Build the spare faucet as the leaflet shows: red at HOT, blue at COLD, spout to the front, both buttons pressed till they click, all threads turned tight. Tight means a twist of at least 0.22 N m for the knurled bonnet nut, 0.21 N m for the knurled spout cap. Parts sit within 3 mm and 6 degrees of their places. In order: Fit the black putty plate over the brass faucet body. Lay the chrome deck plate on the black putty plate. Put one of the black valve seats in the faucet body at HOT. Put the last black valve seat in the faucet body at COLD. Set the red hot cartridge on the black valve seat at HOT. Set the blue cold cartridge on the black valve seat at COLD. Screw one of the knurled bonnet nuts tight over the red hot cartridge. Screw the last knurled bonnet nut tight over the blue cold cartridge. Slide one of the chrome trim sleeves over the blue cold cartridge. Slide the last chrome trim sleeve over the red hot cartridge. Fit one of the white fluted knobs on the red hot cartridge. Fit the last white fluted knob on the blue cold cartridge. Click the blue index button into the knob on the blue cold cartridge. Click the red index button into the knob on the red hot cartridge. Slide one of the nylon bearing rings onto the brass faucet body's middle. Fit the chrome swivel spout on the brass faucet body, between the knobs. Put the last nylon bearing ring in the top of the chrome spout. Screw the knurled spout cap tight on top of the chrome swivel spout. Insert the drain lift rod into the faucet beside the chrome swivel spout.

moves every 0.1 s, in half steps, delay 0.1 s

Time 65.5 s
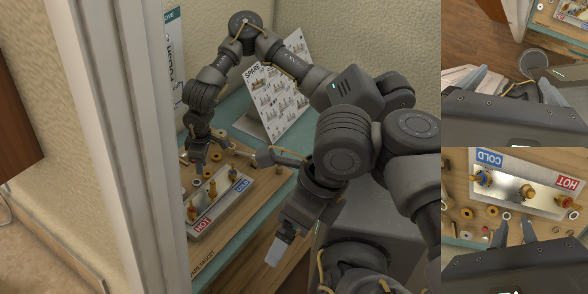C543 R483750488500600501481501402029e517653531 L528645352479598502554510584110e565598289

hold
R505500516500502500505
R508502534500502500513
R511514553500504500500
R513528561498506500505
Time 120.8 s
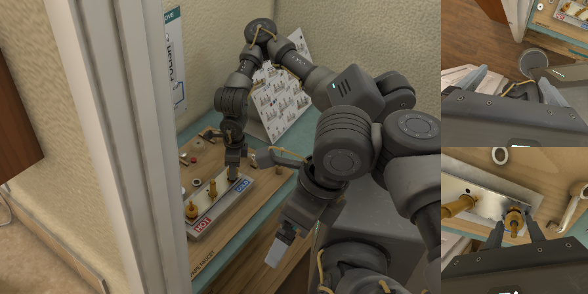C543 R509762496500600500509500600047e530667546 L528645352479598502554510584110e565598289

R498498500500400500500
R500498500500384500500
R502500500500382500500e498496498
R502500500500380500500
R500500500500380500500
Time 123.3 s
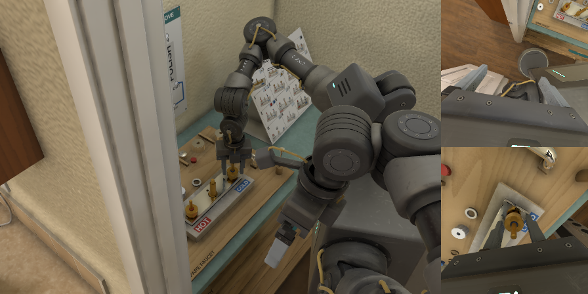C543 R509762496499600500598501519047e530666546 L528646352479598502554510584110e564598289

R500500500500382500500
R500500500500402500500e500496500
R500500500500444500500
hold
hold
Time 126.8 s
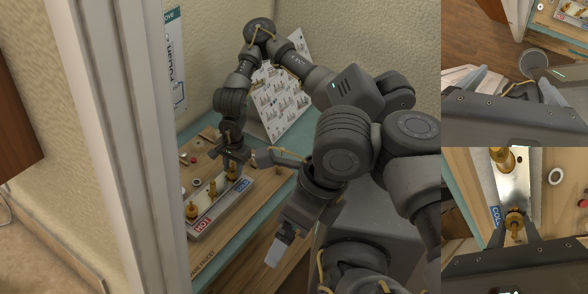C543 R509762496501600500423501564038e530666546 L528646352479598502554510584110e564598289

R502500500500620500500
R500500500500618500500
R500500500500600500500
R500500500500556500500
hold
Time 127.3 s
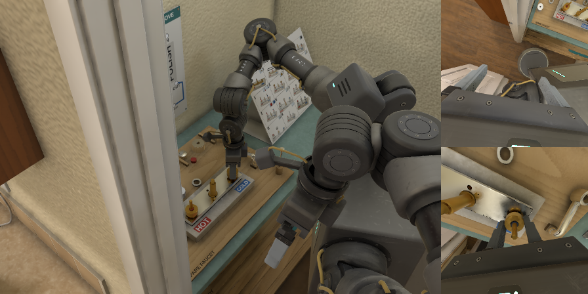C543 R509762496500600499506501600038e530667546 L528646352479598502554510584110e564598289

R500500500500502500500
hold
R500500500500500500510
R500500500500500500509
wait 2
R500498500500496500500
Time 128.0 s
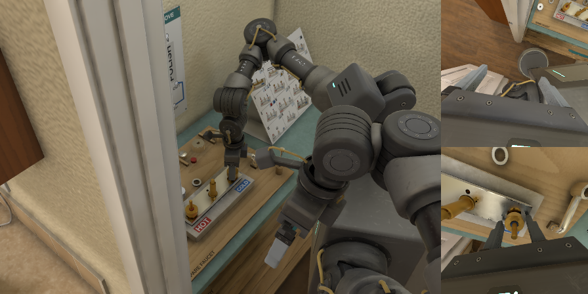C543 R509762496500600499510500600047e530667546 L528646352479598502554510584110e564598289

R500498500500460500500
R500500500500420500500e498496498
R502500500500394500500
R500500500500386500500
R500500500500388500500e500496502
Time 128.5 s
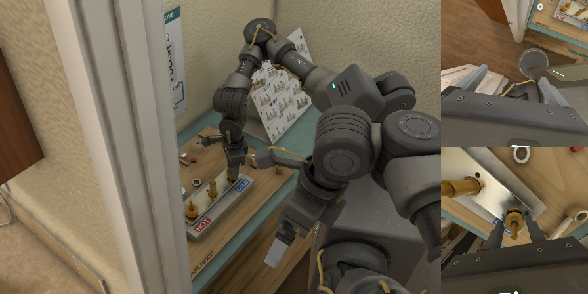C543 R509762496501600500465501594047e530666546 L528646352479598502554510583110e565598289

R500500500500386500500
R500500500500386500500
R502500500500386500500e498496498
R500500500500388500500
R500500500500388500500
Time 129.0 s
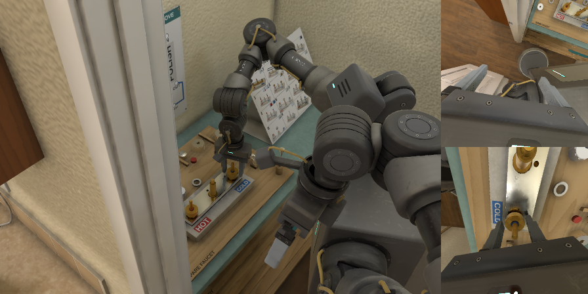C543 R509762496501600500403501524047e530666546 L528646352479598502554510584110e565598289

R500500500500388500500
R500500502500386500500e498496498
R500500500500386500500
R500500500500386500500
R500500500500386500500
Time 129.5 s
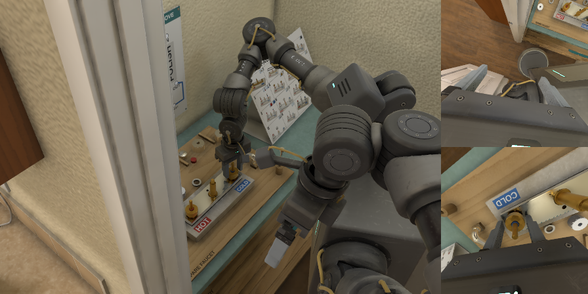C543 R509762496501600501426501433047e529666545 L528645352479598502554510584110e564597289

R500498500500388500500e502496502
R500500500498388500500
R500500500500386500500
R500500500500388500500e500498500
R500500500500386500500
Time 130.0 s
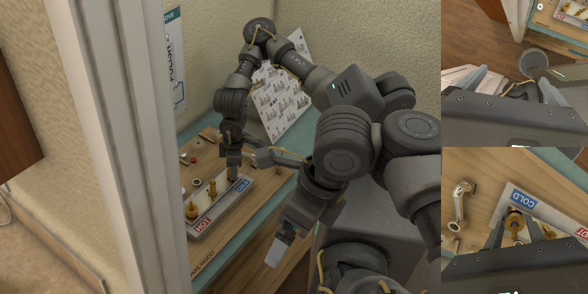C543 R509762496500600501514501401047e530666545 L528645352479598502554510583110e565598289

R500500500500386500500
R500498500500386500500e502496502
R500498500500388500500
R500500500498388500500
R500502498498386500500e504502502
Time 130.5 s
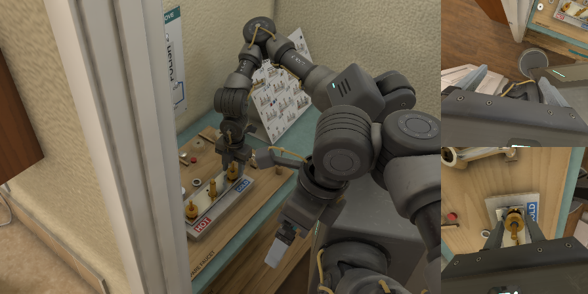C543 R509762496500600501590501456047e530665545 L528645352479598502554510584110e564598289

R500500500500390500500
R500498500500426500500
R500498500500468500500
hold
R500500500500500500486
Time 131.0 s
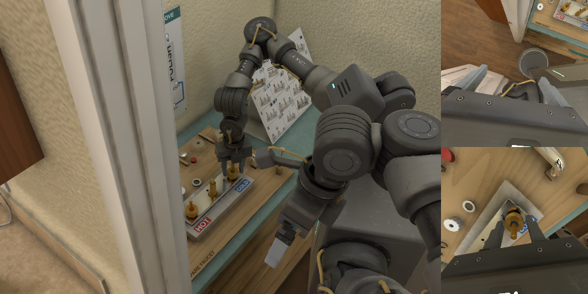C543 R509762496500600500597500526047e530666546 L528645352479598502554510584110e565598289

R500500500500500500500
hold
hold
R502500500500504500500
R502500500500538500500
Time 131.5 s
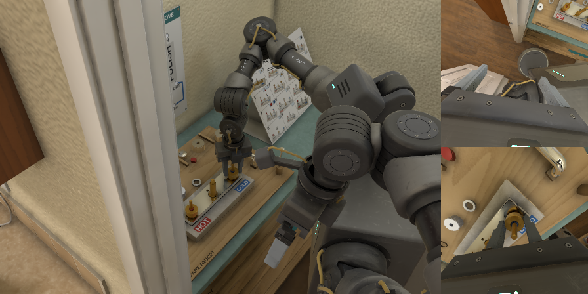C543 R509762496499600500596501526039e530666546 L528646352479598502554510584110e565598289

R502500500500578500490e498498498
R502500500500604500500
R502500500500610500500
R502500500500612500500e498502498
R502500500500612500500
